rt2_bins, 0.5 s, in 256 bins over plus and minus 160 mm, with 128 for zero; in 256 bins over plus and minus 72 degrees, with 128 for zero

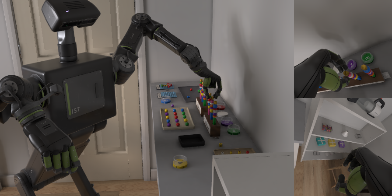R 388 -285 240, 1 1 -100, 99 16 1, 13, tips 17 27 106, 18 67 107, 7 44 74, -10 40 66, -21 39 60. L 246 573 164, -1 0 -100, -49 -87 0, 19, tips 15 -30 124, 23 -64 125, 6 -64 125, -10 -40 66, -22 -39 59. Base. Camera 1013 -620 660, -66 67 -34, 72 69 -4

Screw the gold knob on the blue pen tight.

0 129 128 128 128 128 128 220 128 128 128 128 128 128 128 128 128 128 128 128 128 128 128 129 128 128 128 127 211 230 128 124 128 128 131 128 128 131 128 128 128 128 128 128 128 128 128 128
